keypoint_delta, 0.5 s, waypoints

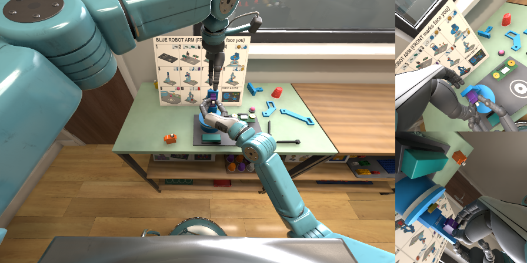R 56 326 370, -2 -1 100, -100 -2 -2, 14, tips 15 32 124, 24 61 126, 6 61 125. L 57 266 400, 1 93 -37, 0 -37 -93, 60, tips 15 -9 124, 23 -85 126, 7 -85 125. Base. Camera 1275, 0 80 59, 100 0 0

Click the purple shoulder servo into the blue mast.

R500499510486501500514502501t504532486i497482493m499486493 L501510497498500502498497493t500500500i500500500m500500500 B500500500
